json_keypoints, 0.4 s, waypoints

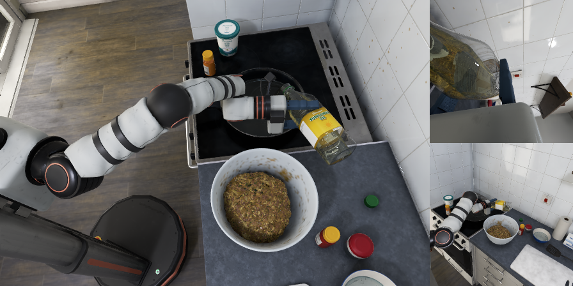R 486 -602 196, 36 -93 3, 5 5 100, 75. Camera -3 -595 860, 39 26 -88, 40 -91 -9
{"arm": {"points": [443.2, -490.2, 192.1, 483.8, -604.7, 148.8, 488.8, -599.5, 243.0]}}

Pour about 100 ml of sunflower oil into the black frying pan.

{"arm": {"points": [442.8, -490.2, 192.3, 483.4, -604.8, 150.7, 488.4, -599.4, 242.4]}}
